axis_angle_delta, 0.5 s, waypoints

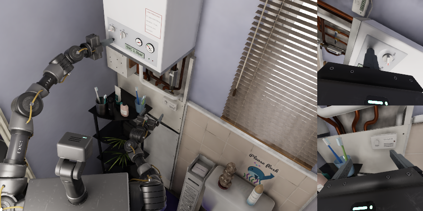R 756 -350 1099, 85 -52 -6, -51 -85 7, 110. L 792 -117 1611, 64 -76 -9, 21 6 98, 0. Camera -424 -175 2448, 67 -12 -73, -11 -99 6

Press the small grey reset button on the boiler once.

right position: 0.0 0.1 0.1; rotation: -0.61 -0.77 0.18 0.1
left position: 1.1 -1.1 0.1; rotation: -0.50 -0.71 0.49 0.2; gripper: 0.0
